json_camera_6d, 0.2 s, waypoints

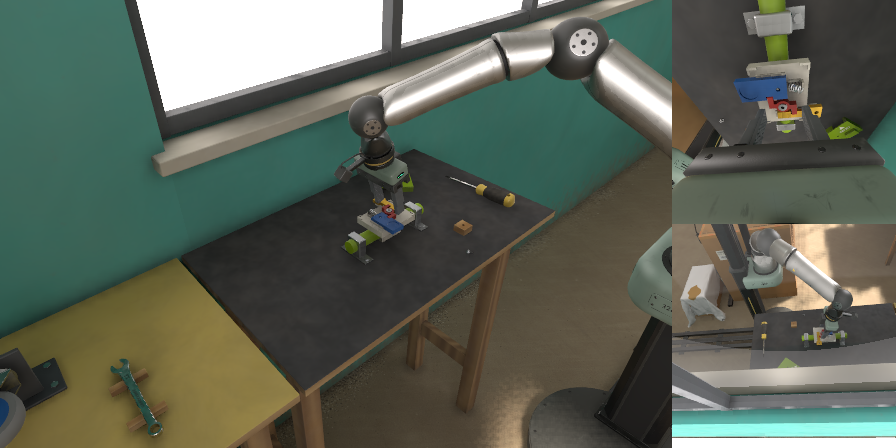R 115 -47 1023, 24 67 70, -64 -43 64, 51. Camera 1513, -3 -81 -58
{"arm": {"position": [0.115, -0.047, 1.023], "rotation": [-0.730, 0.601, -0.325, -0.639, -0.432, 0.636], "gripper": 0.051}}

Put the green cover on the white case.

{"arm": {"position": [0.123, -0.080, 1.036], "rotation": [-0.795, 0.530, -0.295, -0.562, -0.463, 0.685], "gripper": 0.046}}
